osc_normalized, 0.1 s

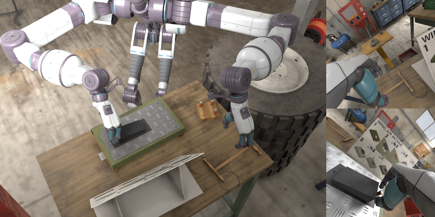R 752 18 118, 17 -8 -98, 78 62 8, 16, tips 21 33 153, 23 83 155, 9 55 92. L 707 506 205, -13 -12 -98, -72 -67 17, 68, tips 22 -13 153, 33 -102 155, 9 -102 154. Base. Camera 1430 372 1255, -60 -12 -79, -19 98 0

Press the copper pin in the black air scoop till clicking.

[-0.006, -0.006, 0.045, 0.000, 0.000, 0.000, 0.74, 0.000, 0.000, 0.000, 0.000, 0.000, 0.000, 0.000, 0.000, 0.000, 0.000, 0.000, 0.000, 0.000, 0.000, 0.000, -0.15, 0.000, 0.000, 0.000, 0.000, 0.000, 0.000, 0.000, 0.000, 0.000, 0.000, 0.000, 0.000]
